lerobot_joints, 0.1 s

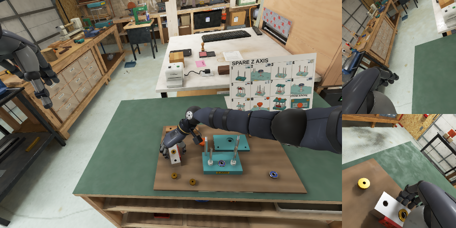R joints 47 9 -54 42 77 -53 -64, 605 -38 38, 0 0 -100, 28 96 0, 58, tips 15 9 125, 21 82 125, 4 82 125, -12 83 121, -27 83 110. L joints 85 45 -56 102 62 -97 46, 584 222 497, 0 0 -100, -100 0 0, 96, tips 15 12 123, 21 -106 124, 4 -106 125, -13 -107 122, -28 -104 102. Torso joints 906. Base. Camera 188 97 646, 72 -26 -64, -44 -89 -13
{"right_j1.pos": 47.0, "right_j2.pos": 8.6, "right_j3.pos": -53.5, "right_j4.pos": 41.7, "right_j5.pos": 76.7, "right_j6.pos": -52.9, "right_j7.pos": -64.1, "right_grip.pos": 60, "right_thumb_x.pos": 15.2, "right_thumb_y.pos": 8.9, "right_thumb_z.pos": 124.6, "right_index_x.pos": 20.9, "right_index_y.pos": 81.5, "right_index_z.pos": 125.4, "right_middle_x.pos": 4.0, "right_middle_y.pos": 82.0, "right_middle_z.pos": 125.4, "right_ring_x.pos": -12.5, "right_ring_y.pos": 82.6, "right_ring_z.pos": 121.5, "right_little_x.pos": -27.5, "right_little_y.pos": 82.6, "right_little_z.pos": 109.6, "left_j1.pos": 84.7, "left_j2.pos": 45.2, "left_j3.pos": -56.0, "left_j4.pos": 101.9, "left_j5.pos": 62.5, "left_j6.pos": -96.6, "left_j7.pos": 46.3, "left_grip.pos": 100, "left_thumb_x.pos": 15.1, "left_thumb_y.pos": 12.0, "left_thumb_z.pos": 123.1, "left_index_x.pos": 21.1, "left_index_y.pos": -105.7, "left_index_z.pos": 124.2, "left_middle_x.pos": 4.0, "left_middle_y.pos": -106.2, "left_middle_z.pos": 125.3, "left_ring_x.pos": -12.5, "left_ring_y.pos": -106.9, "left_ring_z.pos": 121.5, "left_little_x.pos": -28.1, "left_little_y.pos": -104.4, "left_little_z.pos": 102.2, "t1.pos": 905.7, "forward.pos": 0.0, "left.pos": 0.0, "turn_left.pos": 0.0}

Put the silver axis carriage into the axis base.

{"right_j1.pos": 47.0, "right_j2.pos": 8.4, "right_j3.pos": -53.5, "right_j4.pos": 41.2, "right_j5.pos": 76.7, "right_j6.pos": -52.8, "right_j7.pos": -64.3, "right_grip.pos": 52, "right_thumb_x.pos": 15.2, "right_thumb_y.pos": 12.9, "right_thumb_z.pos": 124.6, "right_index_x.pos": 20.9, "right_index_y.pos": 76.5, "right_index_z.pos": 125.4, "right_middle_x.pos": 4.0, "right_middle_y.pos": 77.1, "right_middle_z.pos": 125.4, "right_ring_x.pos": -12.5, "right_ring_y.pos": 77.6, "right_ring_z.pos": 121.5, "right_little_x.pos": -27.5, "right_little_y.pos": 79.6, "right_little_z.pos": 109.6, "left_j1.pos": 84.7, "left_j2.pos": 45.3, "left_j3.pos": -56.0, "left_j4.pos": 101.9, "left_j5.pos": 62.5, "left_j6.pos": -96.6, "left_j7.pos": 46.3, "left_grip.pos": 100, "left_thumb_x.pos": 15.1, "left_thumb_y.pos": 12.0, "left_thumb_z.pos": 123.1, "left_index_x.pos": 21.1, "left_index_y.pos": -105.7, "left_index_z.pos": 124.2, "left_middle_x.pos": 4.0, "left_middle_y.pos": -106.2, "left_middle_z.pos": 125.3, "left_ring_x.pos": -12.5, "left_ring_y.pos": -106.9, "left_ring_z.pos": 121.5, "left_little_x.pos": -28.1, "left_little_y.pos": -104.4, "left_little_z.pos": 102.2, "t1.pos": 905.7, "forward.pos": 0.1, "left.pos": 0.0, "turn_left.pos": 0.0}
